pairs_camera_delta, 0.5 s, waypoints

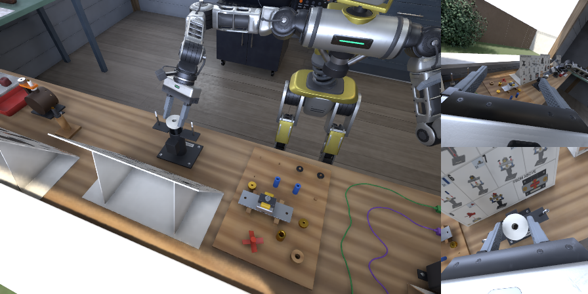R -149 -89 778, -31 87 38, -81 -45 37, 52. L 499 -99 538, -91 36 -20, -41 -76 50, 110. Base. Camera 716, 0 -64 -77

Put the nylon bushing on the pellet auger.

R: position x=+0 y=+17 z=+20 grip=-10 | base forward=+0 left=+0 turn_left=+0.0
